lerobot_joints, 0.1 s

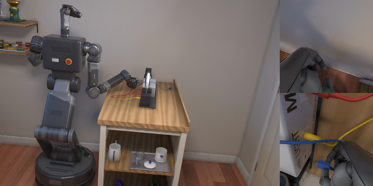R joints -9 -2 59 124 34 -72 149, 298 -548 64, 92 -38 -1, -1 0 -100, 1, tips 18 35 107, 19 57 109, 6 45 63, -10 43 56, -22 42 51. L joints 46 26 -38 117 40 -114 107, 445 103 162, -1 -54 -84, -66 -63 41, 10, tips 17 -29 106, 17 -65 108, 6 -43 74, -10 -40 66, -22 -39 60. Torso joints 376. Base. Camera -1966 -690 812, 94 4 -35, 8 -99 9
{"right_j1.pos": -8.9, "right_j2.pos": -2.2, "right_j3.pos": 59.2, "right_j4.pos": 123.7, "right_j5.pos": 34.3, "right_j6.pos": -71.6, "right_j7.pos": 148.8, "right_grip.pos": 1, "right_thumb_x.pos": 18.3, "right_thumb_y.pos": 35.2, "right_thumb_z.pos": 106.8, "right_index_x.pos": 18.6, "right_index_y.pos": 57.2, "right_index_z.pos": 109.3, "right_middle_x.pos": 6.2, "right_middle_y.pos": 45.0, "right_middle_z.pos": 62.6, "right_ring_x.pos": -10.0, "right_ring_y.pos": 43.4, "right_ring_z.pos": 55.5, "right_little_x.pos": -22.0, "right_little_y.pos": 42.2, "right_little_z.pos": 51.0, "left_j1.pos": 46.3, "left_j2.pos": 25.8, "left_j3.pos": -37.6, "left_j4.pos": 117.1, "left_j5.pos": 40.2, "left_j6.pos": -113.9, "left_j7.pos": 106.6, "left_grip.pos": 11, "left_thumb_x.pos": 17.2, "left_thumb_y.pos": -29.0, "left_thumb_z.pos": 106.3, "left_index_x.pos": 17.5, "left_index_y.pos": -65.0, "left_index_z.pos": 107.9, "left_middle_x.pos": 6.1, "left_middle_y.pos": -43.3, "left_middle_z.pos": 73.9, "left_ring_x.pos": -10.0, "left_ring_y.pos": -40.1, "left_ring_z.pos": 65.9, "left_little_x.pos": -21.6, "left_little_y.pos": -38.6, "left_little_z.pos": 59.7, "t1.pos": 376.2, "forward.pos": 0.0, "left.pos": 0.0, "turn_left.pos": 0.0}

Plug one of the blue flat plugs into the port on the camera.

{"right_j1.pos": -8.9, "right_j2.pos": -2.5, "right_j3.pos": 56.8, "right_j4.pos": 122.5, "right_j5.pos": 30.6, "right_j6.pos": -67.2, "right_j7.pos": 152.8, "right_grip.pos": 0, "right_thumb_x.pos": 21.4, "right_thumb_y.pos": 61.0, "right_thumb_z.pos": 87.7, "right_index_x.pos": 24.5, "right_index_y.pos": 31.1, "right_index_z.pos": 88.0, "right_middle_x.pos": 6.3, "right_middle_y.pos": 45.1, "right_middle_z.pos": 62.5, "right_ring_x.pos": -10.1, "right_ring_y.pos": 43.7, "right_ring_z.pos": 55.3, "right_little_x.pos": -21.7, "right_little_y.pos": 42.2, "right_little_z.pos": 51.2, "left_j1.pos": 46.3, "left_j2.pos": 25.8, "left_j3.pos": -37.5, "left_j4.pos": 117.1, "left_j5.pos": 40.2, "left_j6.pos": -113.8, "left_j7.pos": 106.6, "left_grip.pos": 11, "left_thumb_x.pos": 16.9, "left_thumb_y.pos": -29.0, "left_thumb_z.pos": 105.7, "left_index_x.pos": 17.4, "left_index_y.pos": -64.7, "left_index_z.pos": 107.8, "left_middle_x.pos": 5.7, "left_middle_y.pos": -43.5, "left_middle_z.pos": 73.7, "left_ring_x.pos": -10.1, "left_ring_y.pos": -40.0, "left_ring_z.pos": 65.4, "left_little_x.pos": -21.4, "left_little_y.pos": -38.6, "left_little_z.pos": 59.7, "t1.pos": 376.2, "forward.pos": -0.2, "left.pos": 0.0, "turn_left.pos": 0.0}
